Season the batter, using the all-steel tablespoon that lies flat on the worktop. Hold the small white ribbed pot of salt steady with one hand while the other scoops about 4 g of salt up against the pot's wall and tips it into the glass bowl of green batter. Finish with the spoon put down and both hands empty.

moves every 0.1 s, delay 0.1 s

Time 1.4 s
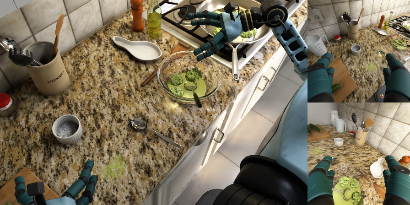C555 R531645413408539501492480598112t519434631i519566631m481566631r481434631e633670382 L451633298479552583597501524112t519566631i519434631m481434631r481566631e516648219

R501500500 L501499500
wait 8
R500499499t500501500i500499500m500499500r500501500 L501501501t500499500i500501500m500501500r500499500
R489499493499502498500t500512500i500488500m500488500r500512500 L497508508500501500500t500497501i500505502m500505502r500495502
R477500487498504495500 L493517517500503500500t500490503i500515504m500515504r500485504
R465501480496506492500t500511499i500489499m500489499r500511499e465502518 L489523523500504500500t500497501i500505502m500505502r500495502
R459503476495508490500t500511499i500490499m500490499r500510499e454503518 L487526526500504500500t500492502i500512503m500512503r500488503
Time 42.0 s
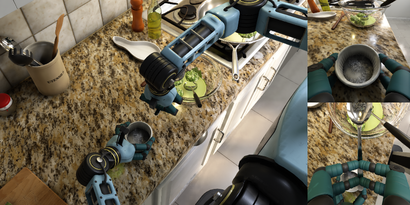C555 R505673374506597524585507448000t519494608i519505609m481507607r481495608e561616407 L485699356549553570582500443081t519547630i519450632m481452631r481545631e494661251

R512490518489518508500
R513489517487516510500
R514489516485513512500 Lt500480499i501533497m501530497r501473497
R513488515484511514500
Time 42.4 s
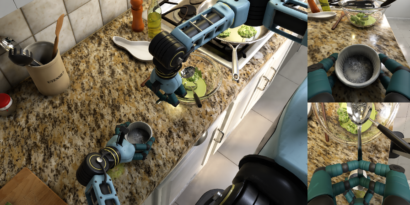C555 R508670379499600510573507432000t519494608i519505609m481507607r481495608e572617416 L485699357549553570582500443081t519547630i519450632m481452631r481545631e494661251

R513488514484509515500
R512487512484507515500e549515522
R512487512484505516500e550516518
R512487512484504517500e552514515
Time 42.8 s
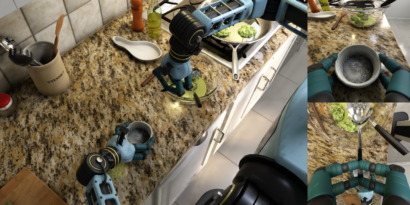C555 R512665383479597490565506424000t519495608i519505608m481507607r481495608e588621424 L485699357549553570582500443081t519547630i519450632m481452631r481545631e494661251

R513488512484503518500e556510513
R514488512483502518500
R515489513483501518500
R516489514483501518500
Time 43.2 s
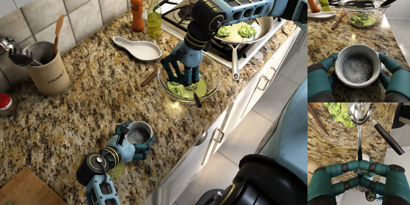C555 R515661387459587474562505421000t519495608i519505608m481507607r481495608e606624427 L485699357549553570582500443081t519547630i519450632m481452631r481545631e494661251

R517489514484501518500
R517490514484500518500
R518491514484500519500
R518491515484500519500
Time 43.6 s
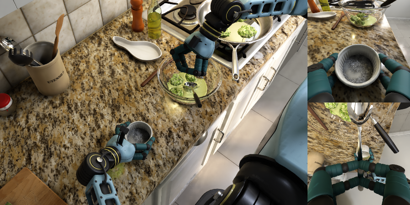C555 R521658391443571459561503421000t519495608i519505608m481507607r481495607e625625426 L486699357549553570582500443081t519547630i519450632m481452631r481545631e494661251

R519492516484500519500i500489491 Li501532497m501530497r501473497
R520493516484500519500
R521494517484500519500 Li501532497m501530497r501473497
R521495518484500519500 Li501532497m501530497r501473497
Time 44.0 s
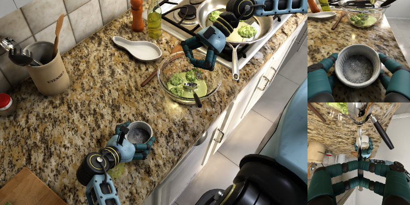C555 R527655396430549448560502420000t519495608i519505608m481506607r481495607e640622422 L486699357549553570582500443081t519547630i519450632m481452631r481545631e494661251

R521496519484501519500 Li501532497m501530497r501473497
R520496518485501518500 Li501532497m501530497r501473497
R515497513489501513500 Li501532497m501530497r501473497
Rm500491493 Li501532497m501530497r501473497
